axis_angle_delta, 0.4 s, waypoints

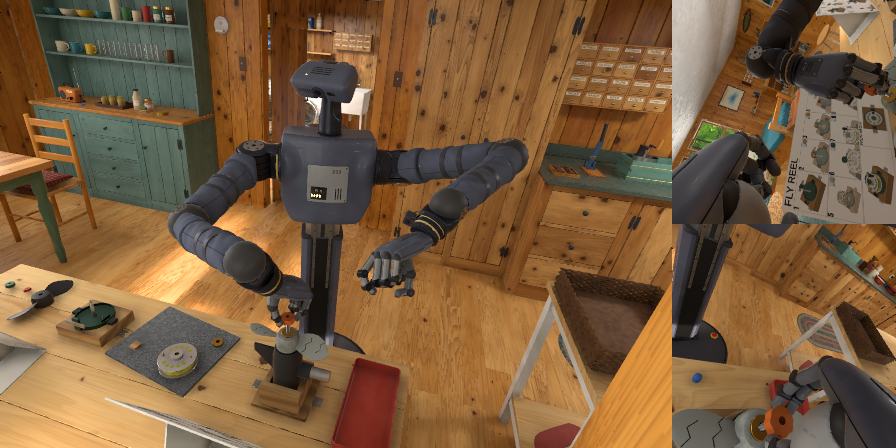R 541 -85 251, 0 1 -100, -66 75 1, 24, tips 15 25 124, 24 64 125, 6 65 126, -10 42 56, -22 41 51. L 626 101 378, 51 -11 -85, -23 94 -26, 25, tips 16 -19 106, 16 -74 107, 7 -43 74, -10 -40 66, -22 -39 60. Base. Camera 1160 -40 806, -89 6 -46, 4 100 7

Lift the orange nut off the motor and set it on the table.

right position: 0.0 0.0 0.6; rotation: 0.00 0.01 1.00 2.6; gripper: 1.0; thumb: 0.1 1.6 -0.4; index: -0.1 -0.9 -0.3; middle: 0.0 -1.0 -0.3; ring: 0.0 0.0 0.0; little: 0.0 0.0 0.0
left position: -3.7 13.1 3.0; rotation: 0.30 0.14 0.95 17.2; gripper: 2.5; thumb: 0.1 0.0 0.0; index: 0.0 0.0 0.0; middle: 0.0 0.0 0.0; ring: 0.0 0.1 -0.1; little: 0.0 0.0 0.0
base: 0.0 0.0 0.0
